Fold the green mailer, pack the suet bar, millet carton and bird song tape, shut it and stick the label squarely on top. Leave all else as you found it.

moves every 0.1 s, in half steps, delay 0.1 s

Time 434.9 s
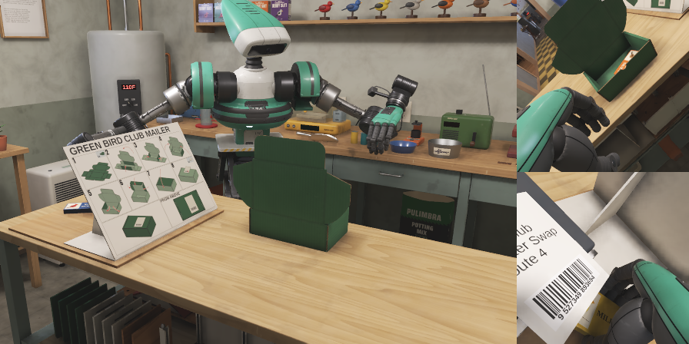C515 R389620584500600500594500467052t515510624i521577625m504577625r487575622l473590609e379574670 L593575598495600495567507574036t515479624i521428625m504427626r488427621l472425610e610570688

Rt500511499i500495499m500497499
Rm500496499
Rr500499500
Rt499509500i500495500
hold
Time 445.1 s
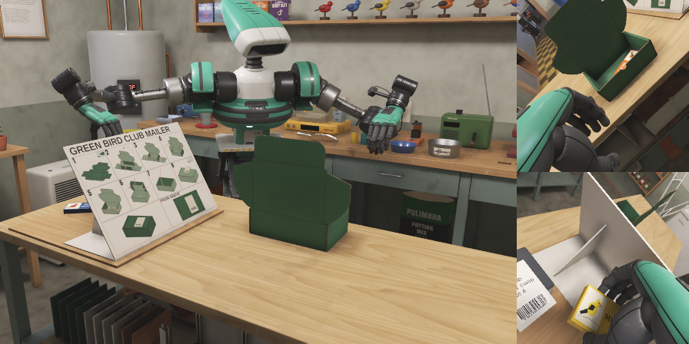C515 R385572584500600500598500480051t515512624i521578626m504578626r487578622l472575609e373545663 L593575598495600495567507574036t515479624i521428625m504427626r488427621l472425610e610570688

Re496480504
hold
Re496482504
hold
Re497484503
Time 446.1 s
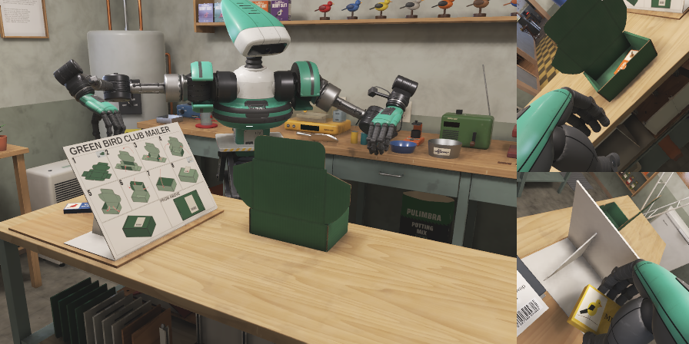C515 R386560588504599485595491470051t515512624i521578626m504578626r487578622l472575609e367536680 L593575598495600496567507574036t515479624i521428625m504427626r488427621l472425610e610570688

R534404534467530484500
R548418523472528483500
R568444511479528484500
R583458502483528486500
R600478493489528486500
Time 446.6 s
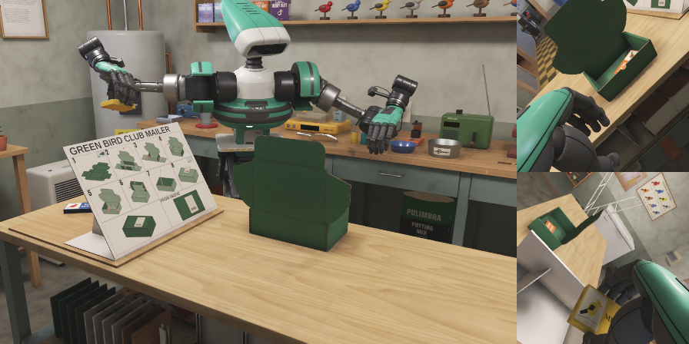C515 R399539593509591459582470451051t515512624i521578626m504578626r487578622l472575609e366537697 L593575598495600495567507574036t515479624i521428625m504427626r488427621l472425610e610570688

R612490485493526484500
R620498479494526483500
R623502479496526484500
R623506479496526484500
R620508479497526483500
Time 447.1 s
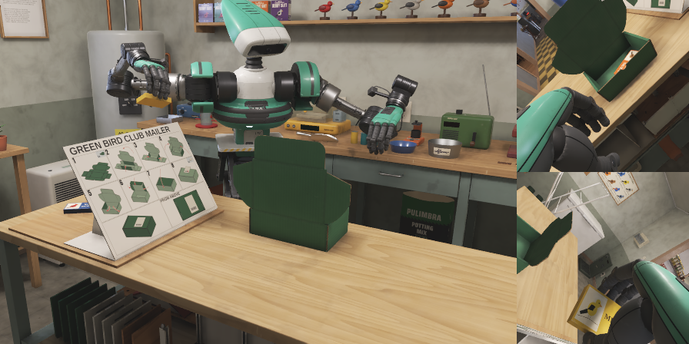C515 R429537588509587452563457435051t515512624i521578626m504578626r487578622l472575609e366535690 L593575598495600495567507574036t515479624i521428625m504427626r488427621l472425610e610570688

R619516480500528483500
R616526480501530484500
R613536480504530484500
R610546483507530484500e560520367
R609552485511530486500e575520369
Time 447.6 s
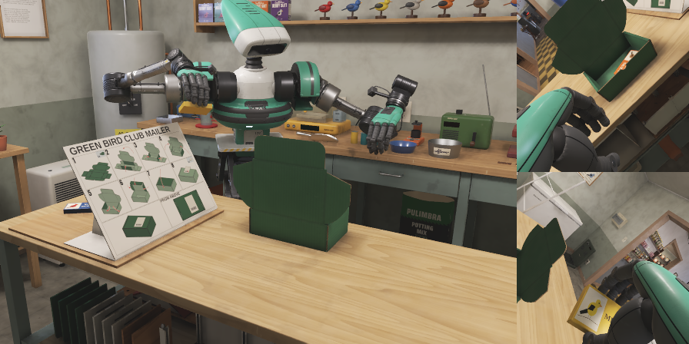C515 R460544583509587451539452422051t515512624i521578626m504578626r487578622l472575609e375539660 L593575598495600495567507574036t515479624i521428625m504427626r488427621l472425610e610570688

R606556482513530487500e588524376
R602562477514530489500e602528387
R598566470517530492500e613528401
R595568465520528494500e617526417
R591572458521528496500e619524432
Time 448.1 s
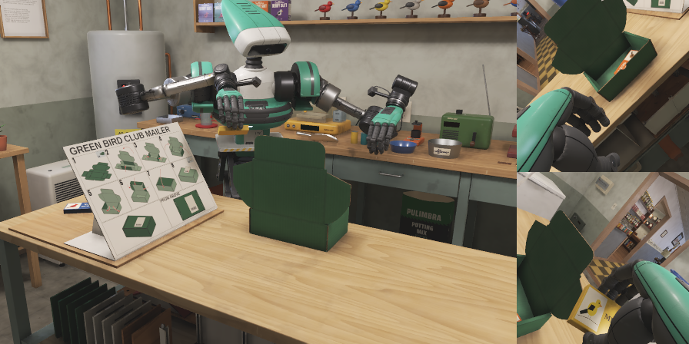C515 R486560577506592462512461409051t515512624i521578626m504578626r487578622l472575609e401545632 L593575598495600495567507574036t515479624i521428625m504427626r488427621l472425610e610570688

R586576451525528497500e619522446
R583576445527526499500
R579578444528526500500
R576578444528524500500
R571578449525522500500e613508494
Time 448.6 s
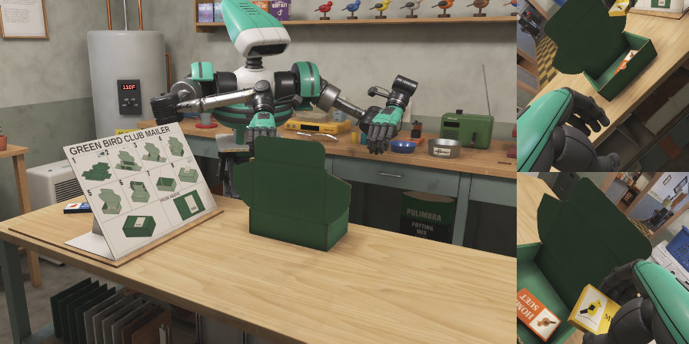C515 R508580564501599484488484402051t515512624i521578626m504578626r487578622l472575609e434551622 L593575598495600495567507574036t515479624i521428625m504427626r488427621l472425610e610570688

R562578455521518499500e603502502
R548576463514514497500e586508507
R535576470510510499500
R523572477506506500500
R514568486
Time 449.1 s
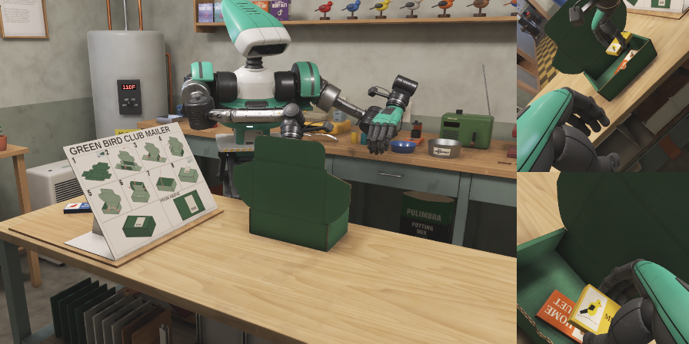C515 R522600555499600499474499403051t515512624i521578626m504578626r487578622l472575609e456554624 L593575598495600495567507574036t515479624i521428625m504427626r488427621l472425610e610570688

R507560490501502499500
R504552493
R501544496
R499534499
R500518500
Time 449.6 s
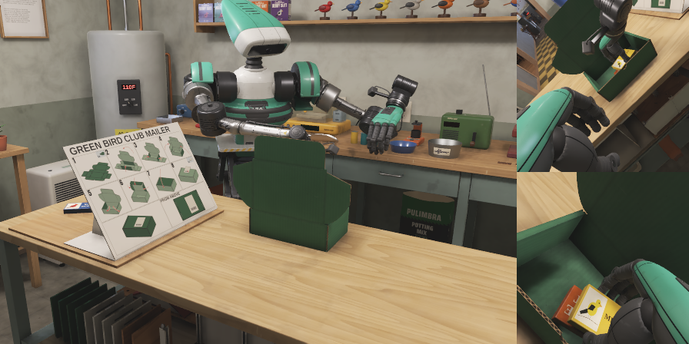C515 R524615553500600501473500404051t515512624i521578626m504578626r487578622l472575609e461559627 L593575598495600495567507574036t515479624i521428625m504427626r488427621l472425610e610570688

hold
hold
R499500501
Rt499507499i500496499m500498499
Rt500502500i500499500m500499500r500499500
Rt500499500i500501500m500501500r500501500l500501500
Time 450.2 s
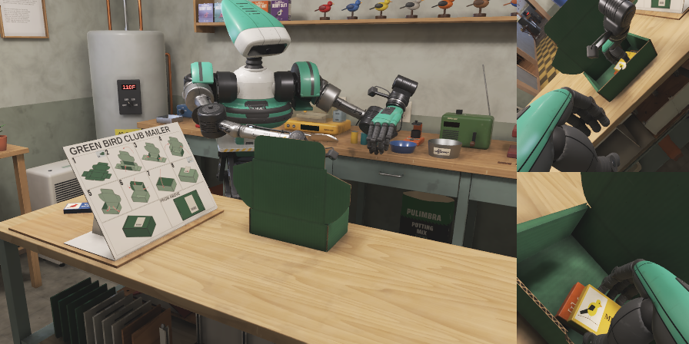C515 R524617554500600500473500404051t515512624i521578625m504578625r487578622l472575609e461559627 L593575598495600495567507574036t515479624i521428625m504427626r488427621l472425610e610570688

Rt500499500i500502500m500502500r500502500l500502500
Rt500499500i500502500m500502500r500503500l500503500
Rt500498500i500503500m500503500r500503500l500503500
Rt500495500i500506500m500507500r500507500l500507500
Rt500496500l500511500
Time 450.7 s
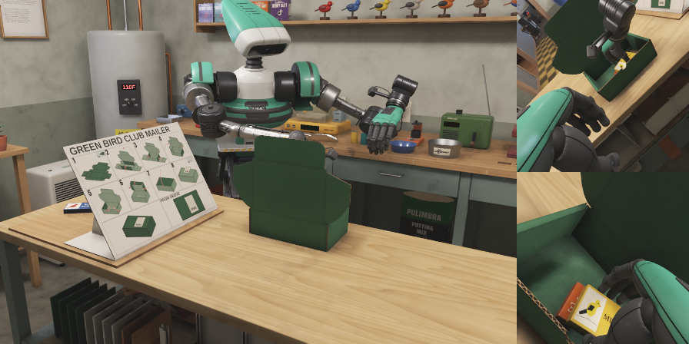C515 R524617554500600500473500404059t515509624i521583626m504583626r487583622l472579609e461559627 L593575598495600495567507574036t515479624i521428625m504427626r488427621l472425610e610570688

Rt500498500
hold
Rt500501500
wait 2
R497462503t500498500i500503500m500502500r500503500l500503499
R492424508e470468484
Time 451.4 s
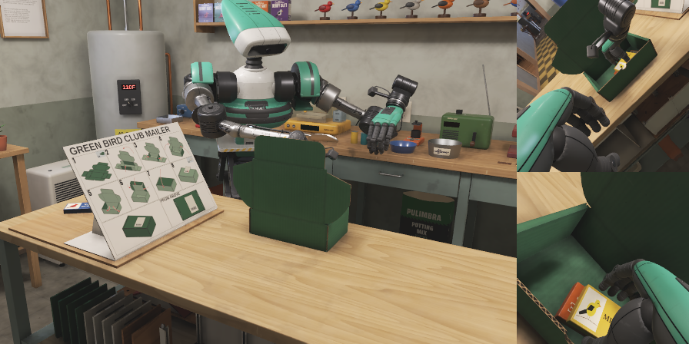C515 R524614554500600500473500404065t515507624i521587626m504587626r487587622l472589609e460559626 L593575598495600495567507574036t515479624i521428625m504427626r488427621l472425610e610570688

R482404513496498499500
R470410521493498499500
R459412530487498499500
R449412537484496499500
R436414544480494497500e401478494
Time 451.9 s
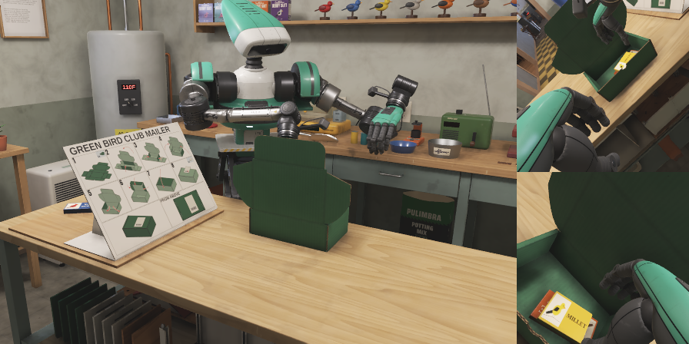C515 R516590560501600491475492403068t515505624i521589626m504589626r487589622l472591608e443552622 L593575598495600495567507574036t515479624i521428625m504427626r488427621l472425610e610570688

R426416551477494497500e394476501
R422418555475494497500e394478510
R421420556475494497500e398480517
R418418554476494496500e401478525
R414420549477494497500e401478534
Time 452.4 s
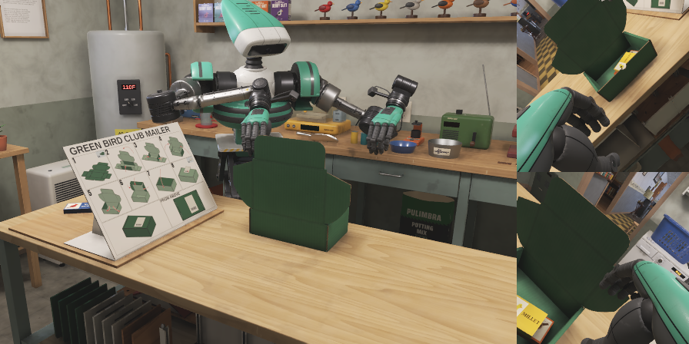C515 R496569572506595469480471407068t515505624i521589626m504589626r487589622l472591608e416546625 L593575598495600495567507574036t515479624i521428625m504427626r488427621l472425610e610570688

R409424542479494499500e401478542
R405428535480494500500e402478552
R400434527483494500500e401482565
R395436520487494501500e398478579
R391440513490494501500
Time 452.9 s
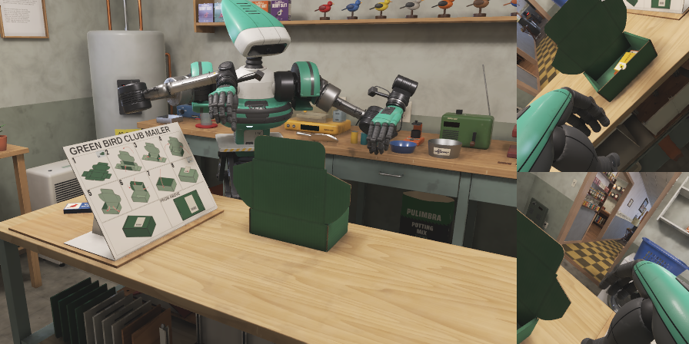C515 R471550580509588454485455412068t515505624i521589626m504589626r487589622l472591608e390541640 L593575598495600495567507574036t515479624i521428625m504427626r488427621l472425610e610570688

R390442508492492503500
R387452508494492503500
R385460507497494503500
R384468508499494504500
R381478508501492504500
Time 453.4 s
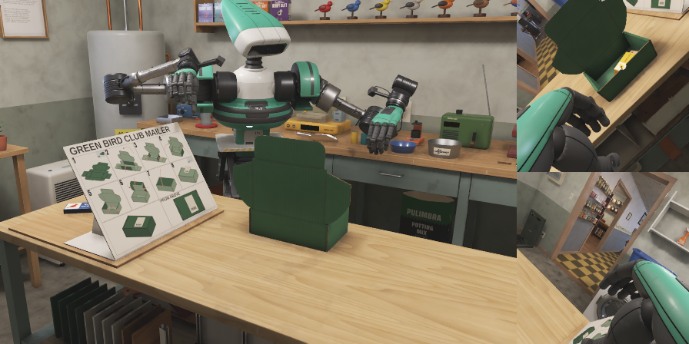C515 R442538583509586450492451413068t515505624i521589626m504589626r487589622l472591608e370536671 L593575598495600495567507574036t515479624i521428625m504427626r488427621l472425610e610570688

R378488508504492504500
R376494508506494506500e486494610
R376498508507494504500
R377502507507494504500
R381514506511494506500
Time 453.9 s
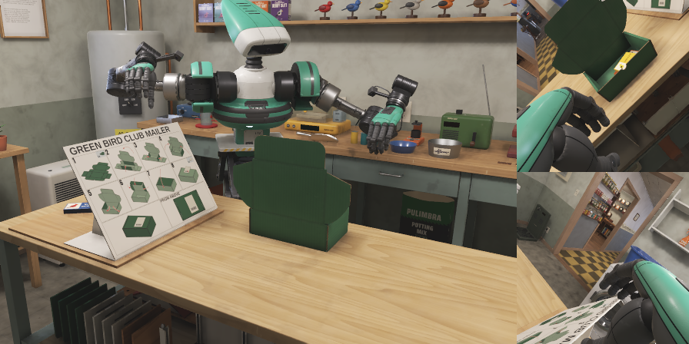C515 R410537585509589455499455411068t515505624i521589626m504589626r487589622l472591608e366534699 L593575598495600495567507574036t515479624i521428625m504427626r488427621l472425610e610570688

R387524506514494506500
R395540503518492507500e501506521
R402554501521492507500
R408570498525494509500
R414584498531494509500
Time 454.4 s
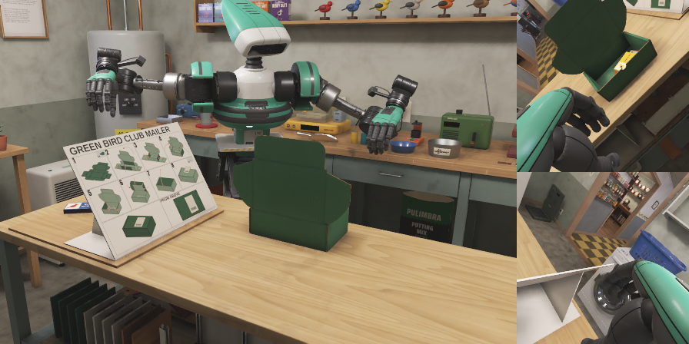C515 R382549587507595471507471405068t515505624i521589626m504589626r487589622l472591608e367535703 L593575598495600495567507574036t515479624i521428625m504427626r488427621l472425610e610570688

R421592497531494509500
R428594496528494509500
R438600497525496509500
R452604497521498507500
R465610499516498504500
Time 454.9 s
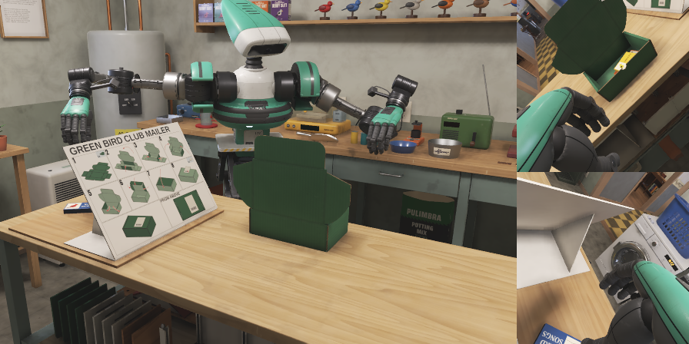C515 R364574587501600496512496401068t515505624i521589626m504589626r487589622l472591608e366534696 L593575598495600495567507574036t515479624i521428625m504427626r488427621l472425610e610570688

R477614500508498503500
R489620500
R497614500e499516484
R499574501e500512494
R501526501500500500500
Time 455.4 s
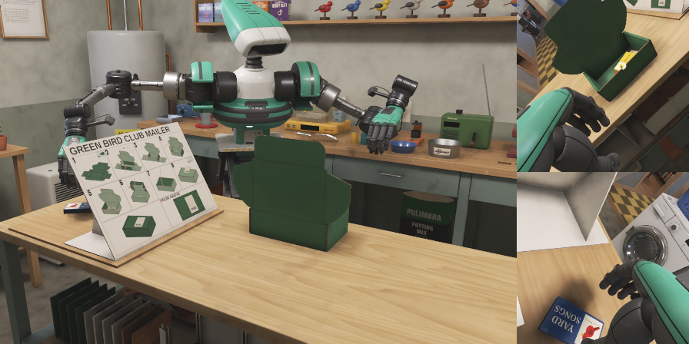C515 R361602587500600500514500401068t515505624i521589626m504589626r487589622l472591608e366537692 L593575598495600495567507574036t515479624i521428625m504427626r488427621l472425610e610570688

hold
hold
R500498500
hold
R499498499
hold
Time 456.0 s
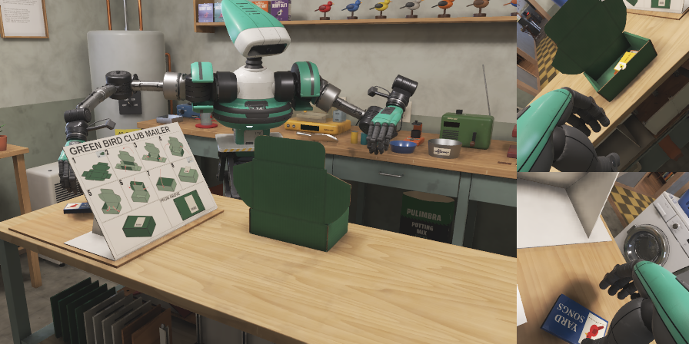C515 R361602587500600500513500401068t515505624i521589626m504589626r487589622l472591608e366537692 L593575598495600495567507574036t515479624i521428625m504427626r488427621l472425610e610570688

hold
R500500500
hold
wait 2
Re499514501
R500498500
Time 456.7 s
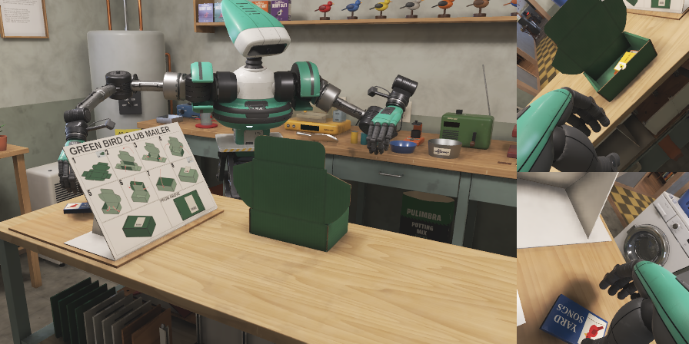C515 R361603587500600500513500401068t515505624i521589626m504589626r487589622l472591608e366538692 L593575598495600495567507574036t515479624i521428625m504427626r488427621l472425610e610570688

Re499520504
Re499522504
R499498499e499524504
Re500522506
R499498501e501526504 Le499502501
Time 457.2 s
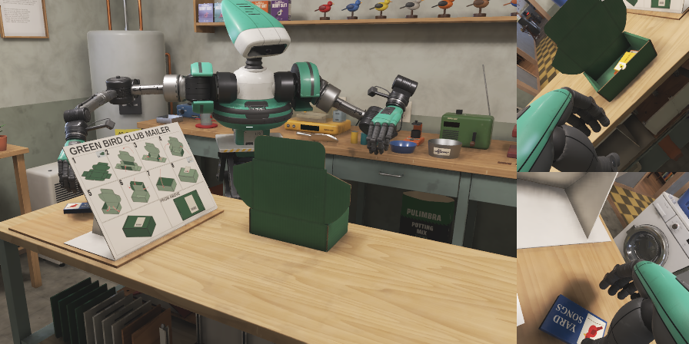C515 R361603587500600500513500401068t515505624i521589626m504589626r487589622l472591608e366543693 L593575598495600496567507574036t515479624i521428625m504427626r488427621l472425610e610571688

Re503528503
R500498500499500501500e503526503
R499500501e503524503
R500498500e504530501
Re504528499
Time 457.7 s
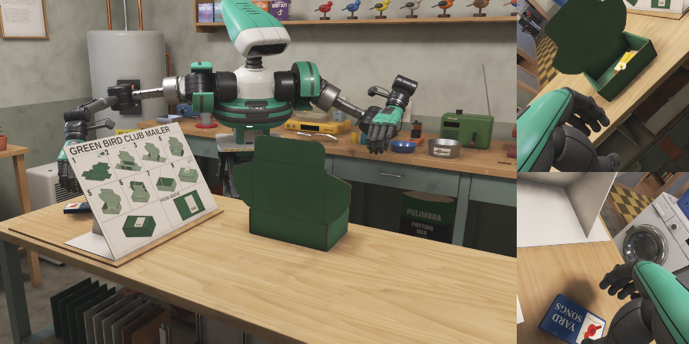C515 R361602587500600500513500401068t515505624i521589626m504589626r487589622l472591608e367550693 L593575598495600495567507574036t515479624i521428625m504427626r488427621l472425610e610570688

hold
hold
hold
hold
R499520501
R499542504
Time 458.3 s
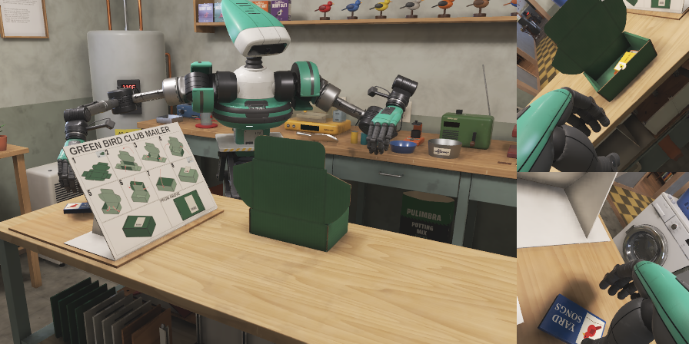C515 R361604587500600500513500401068t515505624i521589626m504589626r487589622l472591608e367552693 L593575598495600495567507574036t515479624i521428625m504427626r488427621l472425610e610570688

R499552504
R499546504
R500540503e497488492
R500538503e497480494
R500534500e497480489
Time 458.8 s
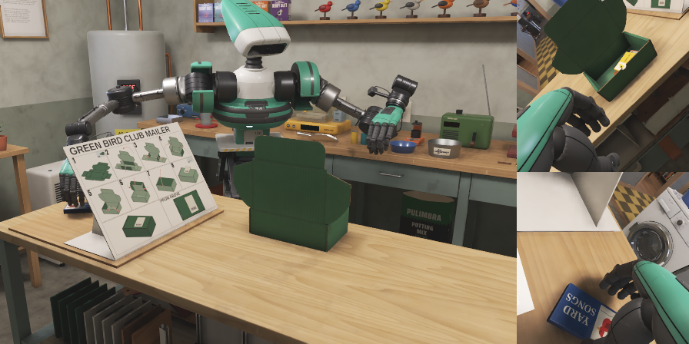C515 R360616588500600500513500401068t515505624i521589626m504589626r487589622l472591608e367550692 L593575598495600495567507574036t515479624i521428625m504427626r488427621l472425610e610570688

R500530500e497482486
R500520500e500492494
hold
hold
hold
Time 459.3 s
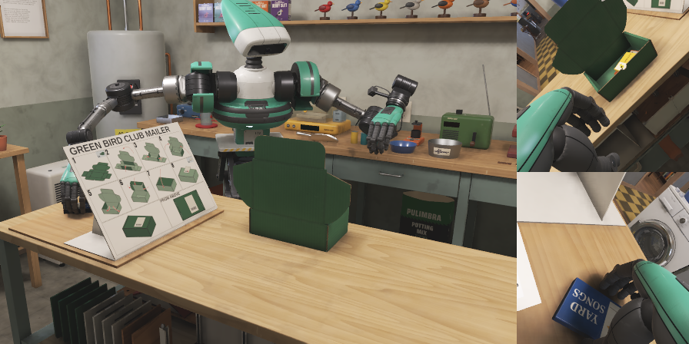C515 R360620588500600500513500401068t515505624i521589626m504589626r487589622l472591608e367548691 L593575598495600495567507574036t515479624i521428625m504427626r488427621l472425610e610570688

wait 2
Rt500506500i500496500m500495500r500495500l500493501
hold
Rt500506500i500496500m500495500r500495500l500494500
Rt500505500i500495500m500495500r500495500l500496500
Rt500504500i500495500m500495500r500495500l500496500
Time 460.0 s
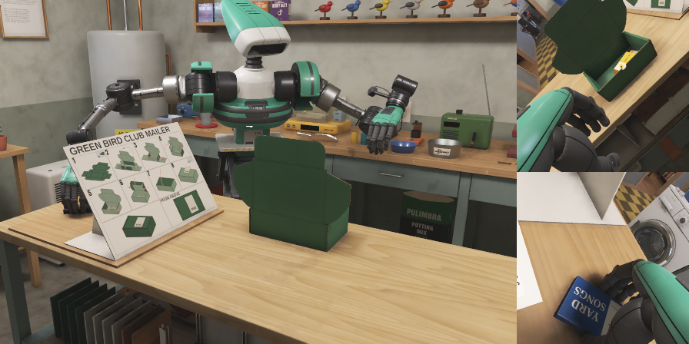C515 R360620588500600500513500401058t515511624i521584626m504583626r487584622l472583609e367548691 L593575598495600495567507574036t515479624i521428625m504427626r488427621l472425610e610570688

Rt500499500i500495500m501500500r500495500l500495500
Rt500502500i499500500m500499499r501500500l500497500
Rt500507500i500499500m500499499r500499500
Rt500512499i500498499m500497499
Rt500510500i500497500r500499500
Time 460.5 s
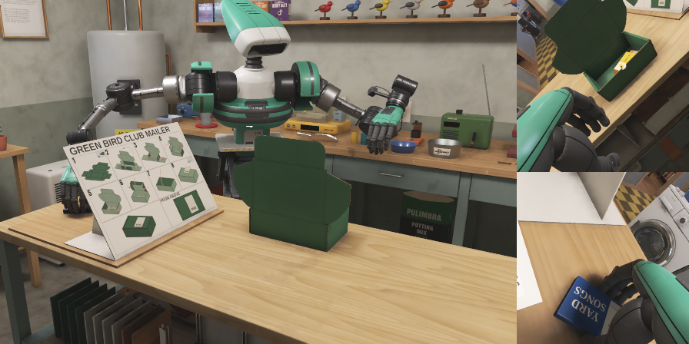C515 R360620588500600500513500401055t515512624i521582626m504582625r488581622l472578609e367548691 L593575598495600495567507574036t515479624i521428625m504427626r488427621l472425610e610570688

Ri500495500m500496500l500499500
hold
hold
R500474500t499509499
R500448500
R500428500
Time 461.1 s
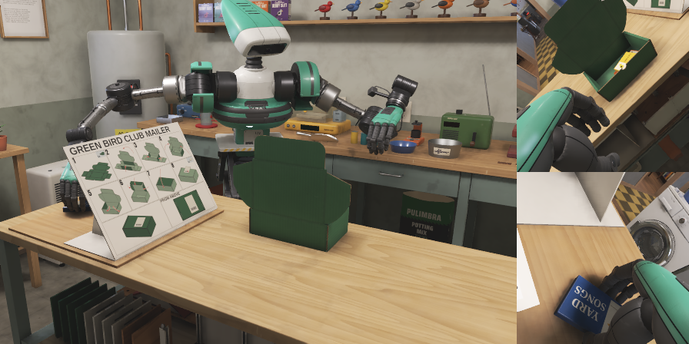C515 R360615588500600500513500401054t515513625i521581626m504581625r488581622l472578609e367548692 L593575598495600495567507574036t515479624i521428625m504427626r488427621l472425610e610570688

R501420501
R501410501
R500402500
R500398500e500500497
R500394500e500500492
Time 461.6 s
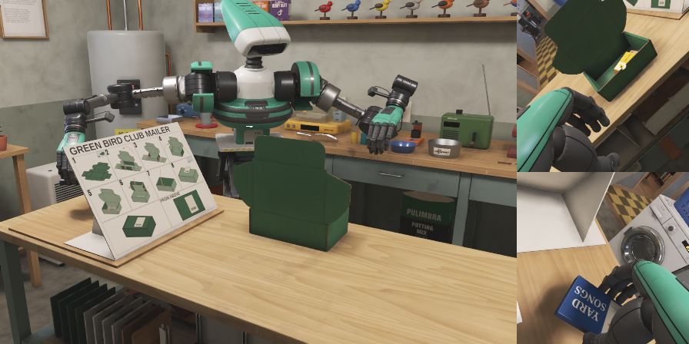C515 R360591588500600500513500401054t515513625i521581626m504581625r488581622l472578609e367547694 L593575598495600495567507574036t515479624i521428625m504427626r488427621l472425610e610570688

R500394500
R500402500
R500436500
hold
hold
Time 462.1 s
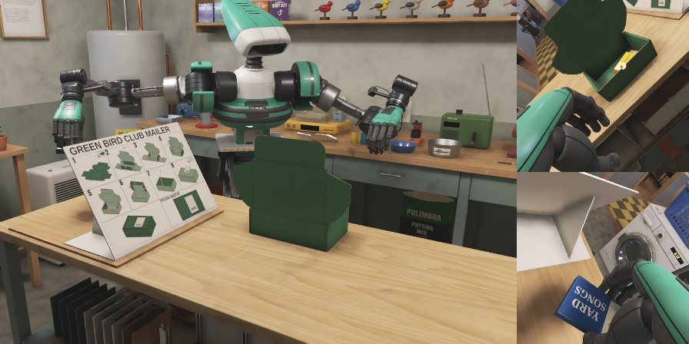C515 R361572588500600500513500401054t515513625i521581626m504581625r488581622l472578609e366545692 L593575598495600495567507574036t515479624i521428625m504427626r488427621l472425610e610570688

hold
hold
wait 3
R533462501489502497500
R565424503475506494500
R583406504467506493500e503524528
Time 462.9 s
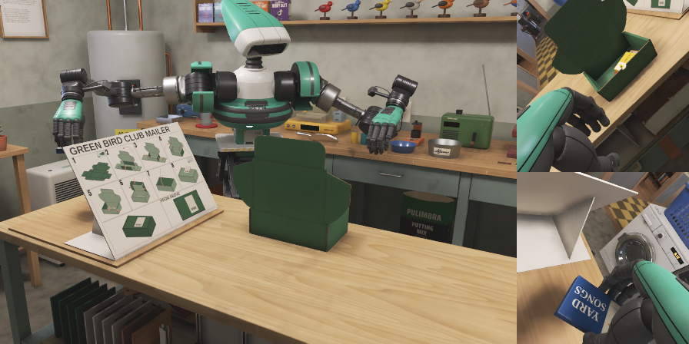C515 R365568588501600494512494401054t515513625i521581626m504581625r488581622l472578609e366547694 L592575598495600496567507574036t515479624i521428625m504427626r488427621l472425610e610570688

R585408506467506493500
R585410503469506491500
R583418502472506491500
R589430499475504491500
R598444499477506491500
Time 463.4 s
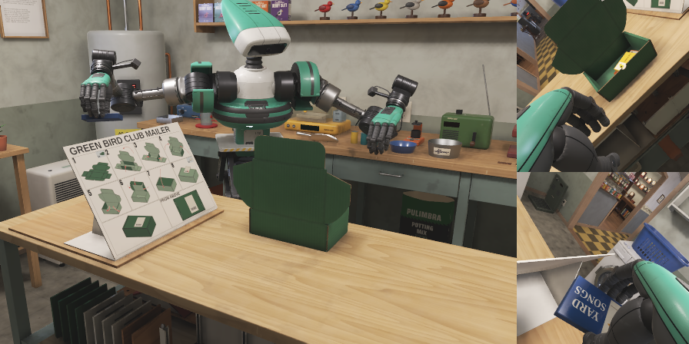C515 R387545587506594467505466406054t515513625i521581626m504581625r488581622l472578609e367549697 L593575598495600495567507574036t515479624i521428625m504427626r488427621l472425610e610570688

R605460497482506493500e499490482
R610474494486506494500e499484467
R616486492489506494500e499476456
R620496490492506494500
R622502492493506493500
